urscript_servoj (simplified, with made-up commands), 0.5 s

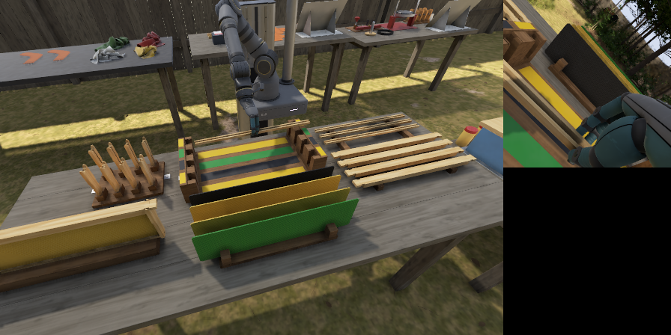R joints 118 36 91 132 -45 13 2, 427 -158 122, 14 0 -99, 99 0 14, 15, tips 12 29 106, 19 56 107, 3 57 108. Torso joints 483. Base. Camera 1129 -328 613, -71 16 -69, 25 97 -3
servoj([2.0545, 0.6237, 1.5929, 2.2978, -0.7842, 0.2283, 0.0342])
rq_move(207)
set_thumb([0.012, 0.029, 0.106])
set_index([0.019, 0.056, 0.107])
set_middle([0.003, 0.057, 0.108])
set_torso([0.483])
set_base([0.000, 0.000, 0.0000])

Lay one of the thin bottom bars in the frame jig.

servoj([2.2803, 0.8182, 1.6655, 2.3368, -0.8275, 0.3526, -0.1307])
rq_move(255)
set_thumb([0.012, 0.037, 0.103])
set_index([0.019, 0.053, 0.106])
set_middle([0.004, 0.053, 0.107])
set_base([0.000, 0.000, 0.0003])
